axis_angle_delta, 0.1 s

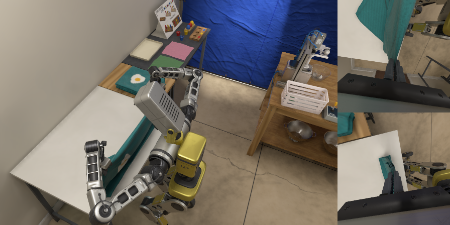R 291 -331 242, -10 0 -99, -99 1 10, 4. L 295 282 243, -10 -1 -99, -99 0 10, 4. Base. Camera -224 756 1385, 25 -64 -73, -91 -41 4

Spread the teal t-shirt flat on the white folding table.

right position: 0.0 0.0 0.0; gripper: 0.5
left position: 0.0 0.0 0.0; gripper: 0.0
base: 0.0 0.0 0.0
